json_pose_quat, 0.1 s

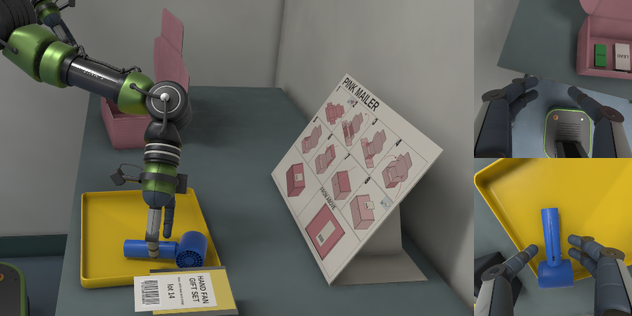R 496 -609 45, -1 0 -100, 40 92 0, 46, tips 0 -32 145, 12 31 147, -12 31 147. L 424 220 173, 50 0 -87, 0 -100 0, 45, tips 0 32 146, 12 -31 147, -12 -30 147. Base. Camera 312 -1374 584, 35 84 -43, 93 -35 9
{"right": {"position": [0.496, -0.609, 0.045], "rotation": [0.004, -0.202, -0.979, 0.000], "gripper": 0.046, "thumb": [0.000, -0.032, 0.145], "index": [0.012, 0.031, 0.147], "middle": [-0.012, 0.031, 0.147]}, "left": {"position": [0.424, 0.220, 0.173], "rotation": [0.001, 0.966, 0.001, 0.257], "gripper": 0.045, "thumb": [0.000, 0.032, 0.146], "index": [0.012, -0.031, 0.147], "middle": [-0.012, -0.030, 0.147]}, "base": [0.000, 0.000, 0.000]}

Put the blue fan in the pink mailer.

{"right": {"position": [0.496, -0.609, 0.032], "rotation": [0.002, -0.202, -0.979, 0.001], "gripper": 0.038, "thumb": [0.000, -0.027, 0.145], "index": [0.012, 0.026, 0.147], "middle": [-0.012, 0.026, 0.147]}}
